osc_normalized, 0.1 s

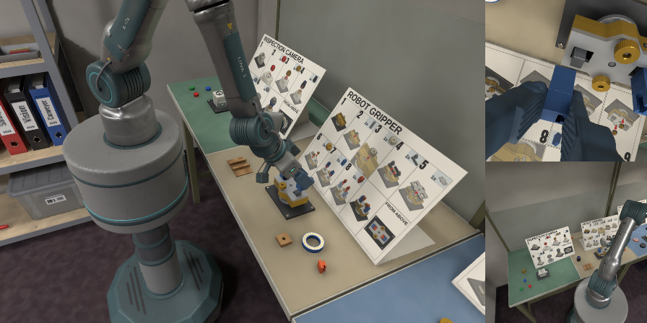R 410 -362 124, 62 -2 -78, 3 100 0, 19. Base. Camera -11 -878 706, 33 70 -63, 91 -42 0

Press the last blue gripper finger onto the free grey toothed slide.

[0.000, 0.005, -0.001, 0.000, 0.000, 0.000, 0.80, 0.000, 0.000, 0.000]
